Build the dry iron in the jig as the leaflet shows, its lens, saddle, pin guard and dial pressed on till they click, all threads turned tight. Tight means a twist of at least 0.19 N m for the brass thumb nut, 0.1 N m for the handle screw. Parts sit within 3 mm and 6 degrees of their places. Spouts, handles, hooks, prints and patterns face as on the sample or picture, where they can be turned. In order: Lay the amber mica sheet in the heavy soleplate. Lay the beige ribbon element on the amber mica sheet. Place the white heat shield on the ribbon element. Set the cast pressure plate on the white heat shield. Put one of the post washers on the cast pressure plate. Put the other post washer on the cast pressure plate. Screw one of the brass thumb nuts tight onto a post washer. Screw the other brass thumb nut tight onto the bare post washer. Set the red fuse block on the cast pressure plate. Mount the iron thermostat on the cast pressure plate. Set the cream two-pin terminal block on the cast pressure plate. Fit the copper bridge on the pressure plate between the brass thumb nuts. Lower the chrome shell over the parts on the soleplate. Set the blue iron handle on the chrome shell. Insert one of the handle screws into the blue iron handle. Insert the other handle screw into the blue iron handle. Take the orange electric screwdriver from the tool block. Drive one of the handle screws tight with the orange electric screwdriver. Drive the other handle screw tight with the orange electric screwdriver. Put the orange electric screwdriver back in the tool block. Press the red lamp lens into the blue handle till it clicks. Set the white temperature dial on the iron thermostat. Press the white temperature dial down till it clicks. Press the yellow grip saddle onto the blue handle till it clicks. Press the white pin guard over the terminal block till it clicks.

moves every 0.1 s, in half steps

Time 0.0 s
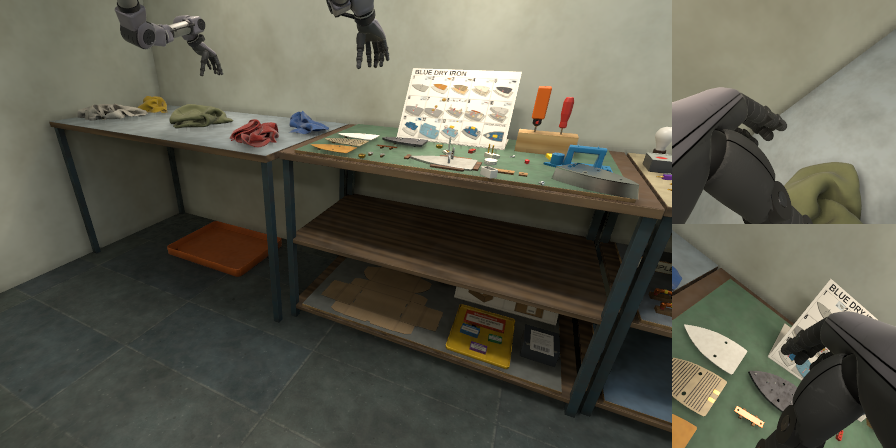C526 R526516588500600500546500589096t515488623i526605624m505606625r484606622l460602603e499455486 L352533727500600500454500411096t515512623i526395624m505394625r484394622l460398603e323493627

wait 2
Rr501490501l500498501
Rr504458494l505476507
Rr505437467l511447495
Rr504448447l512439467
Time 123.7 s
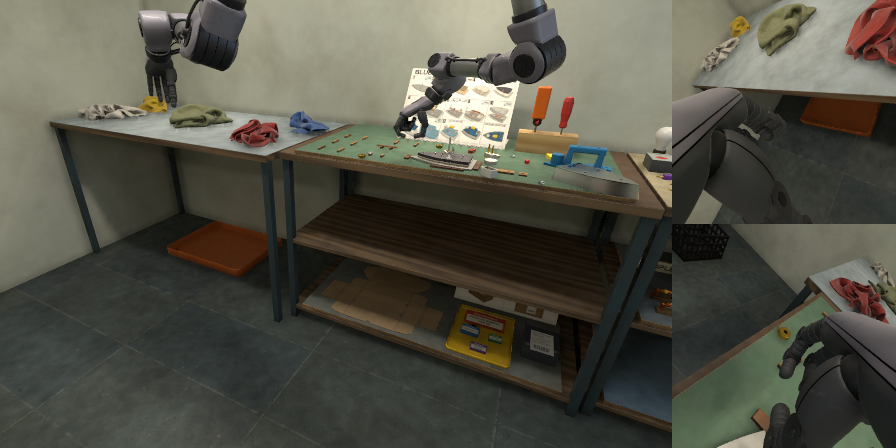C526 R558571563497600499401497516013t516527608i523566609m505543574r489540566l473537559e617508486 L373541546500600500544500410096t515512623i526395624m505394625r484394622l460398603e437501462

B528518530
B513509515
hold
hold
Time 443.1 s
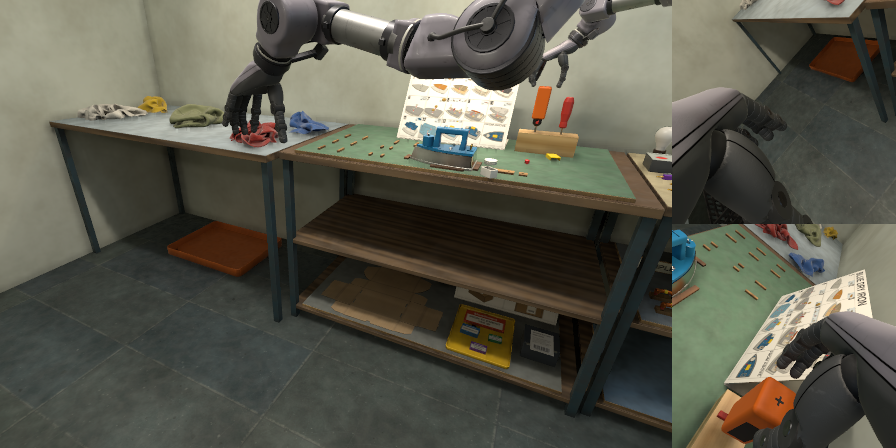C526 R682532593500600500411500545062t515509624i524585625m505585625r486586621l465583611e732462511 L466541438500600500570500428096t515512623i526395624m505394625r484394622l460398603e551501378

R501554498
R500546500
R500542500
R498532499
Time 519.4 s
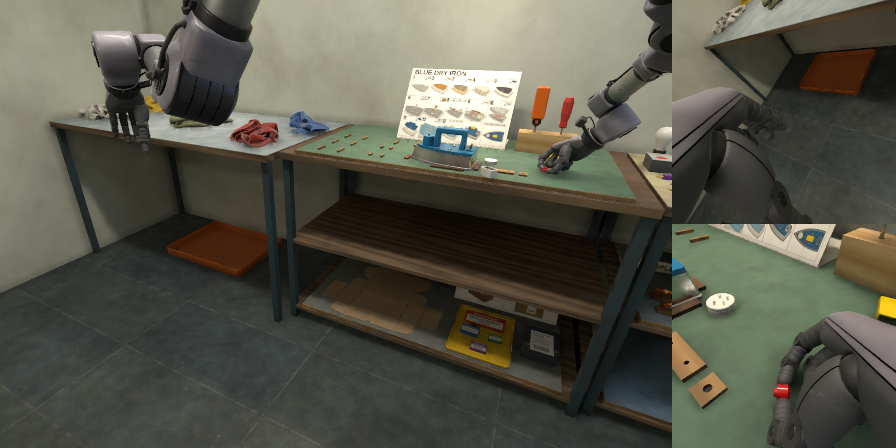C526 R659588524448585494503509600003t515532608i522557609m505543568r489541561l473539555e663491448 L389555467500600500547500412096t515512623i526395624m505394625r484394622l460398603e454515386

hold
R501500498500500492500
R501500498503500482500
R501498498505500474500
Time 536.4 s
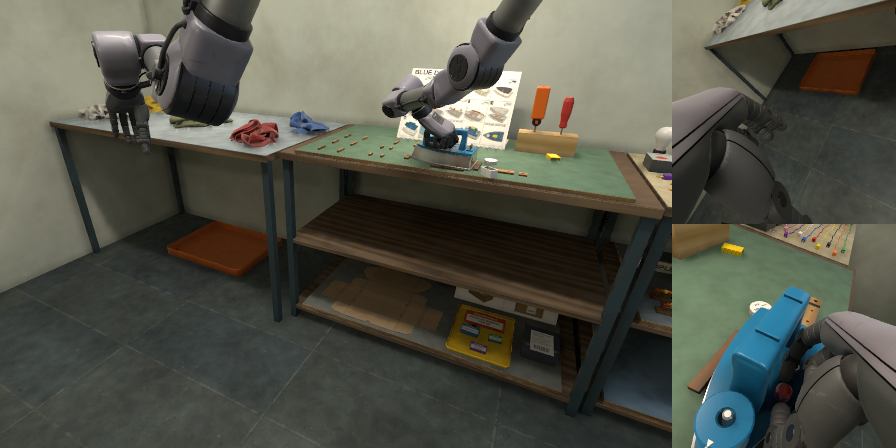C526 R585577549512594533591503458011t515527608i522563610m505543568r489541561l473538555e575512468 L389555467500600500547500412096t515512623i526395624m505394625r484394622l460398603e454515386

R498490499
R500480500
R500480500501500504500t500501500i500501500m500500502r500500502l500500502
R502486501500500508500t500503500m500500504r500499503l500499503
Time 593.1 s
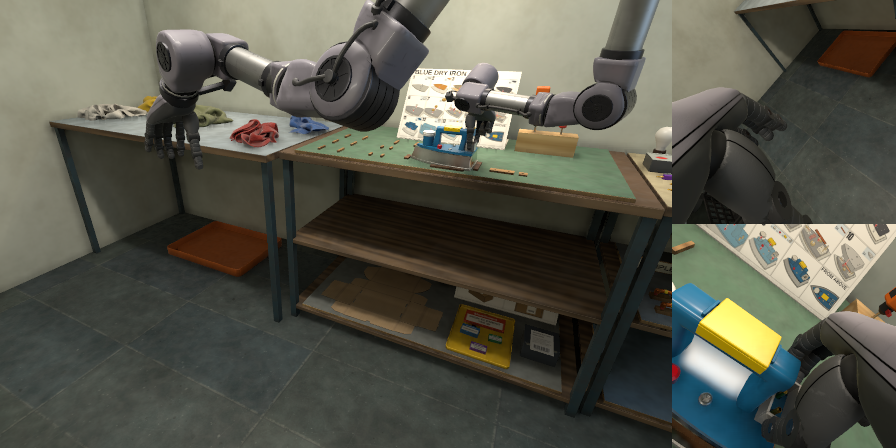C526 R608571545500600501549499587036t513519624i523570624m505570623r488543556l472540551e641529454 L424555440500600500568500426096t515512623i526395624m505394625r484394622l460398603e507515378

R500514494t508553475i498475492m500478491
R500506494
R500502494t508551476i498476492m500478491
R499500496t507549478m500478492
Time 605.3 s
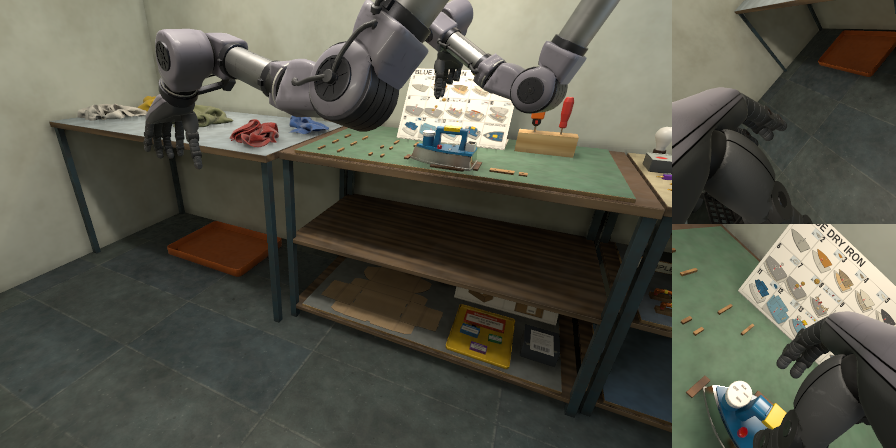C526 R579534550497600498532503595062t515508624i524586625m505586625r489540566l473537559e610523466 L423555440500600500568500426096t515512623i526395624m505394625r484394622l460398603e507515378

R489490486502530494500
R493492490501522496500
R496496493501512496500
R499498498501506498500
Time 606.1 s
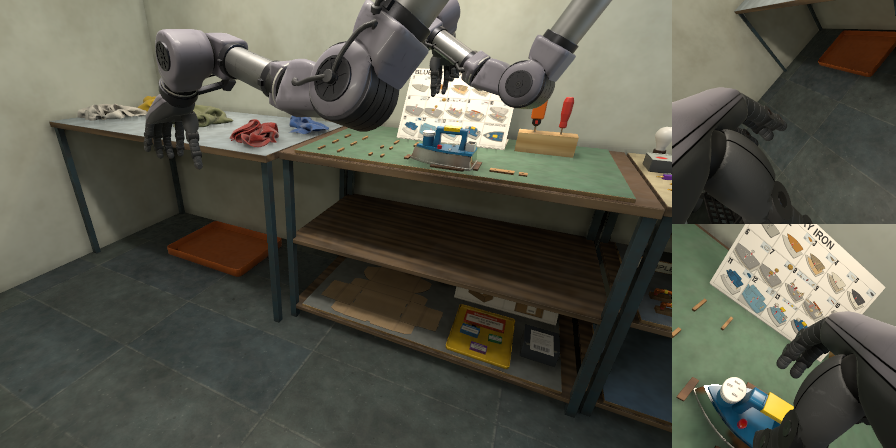C526 R577532548500600500548500588062t515508624i524586625m505586625r489540566l473537559e603521465 L423555440500600500568500426096t515512623i526395624m505394625r484394622l460398603e507515378

hold
hold
hold
hold
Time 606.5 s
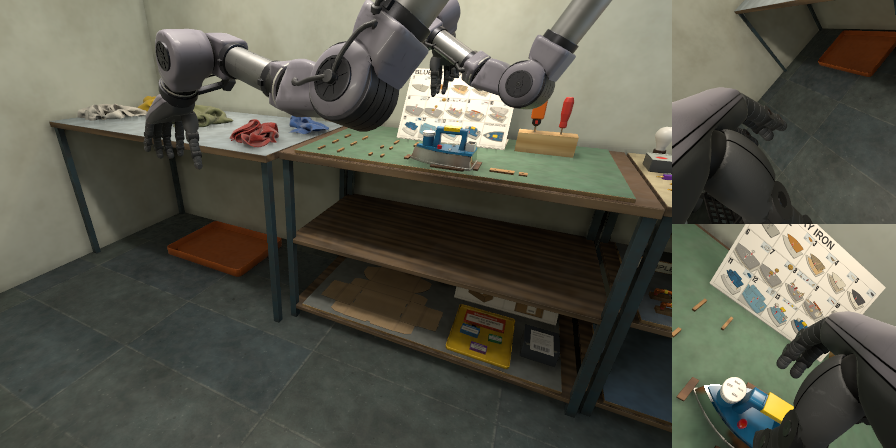C526 R577532548500600500548500588062t515508624i524586625m505586625r489540566l473537559e604521465 L423555440500600500568500426096t515512623i526395624m505394625r484394622l460398603e507515378

done
